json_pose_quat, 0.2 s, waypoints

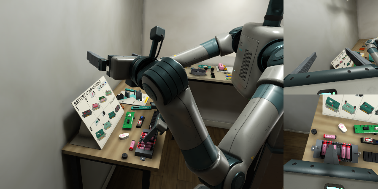R 542 80 901, 51 -7 -86, -13 -99 0, 0. L 644 349 1396, 56 -83 -7, -83 -55 -13, 128. Camera 519 934 1556, 6 -90 -42, -100 -8 4
{"right": {"position": [0.542, 0.080, 0.901], "rotation": [0.018, 0.961, -0.065, 0.268], "gripper": 0.000}, "left": {"position": [0.644, 0.349, 1.396], "rotation": [0.281, 0.623, -0.384, 0.621], "gripper": 0.128}}

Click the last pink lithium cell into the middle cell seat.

{"right": {"position": [0.553, 0.082, 0.937], "rotation": [0.018, 0.962, -0.060, 0.267]}, "left": {"position": [0.641, 0.349, 1.398], "rotation": [0.280, 0.622, -0.385, 0.622]}}
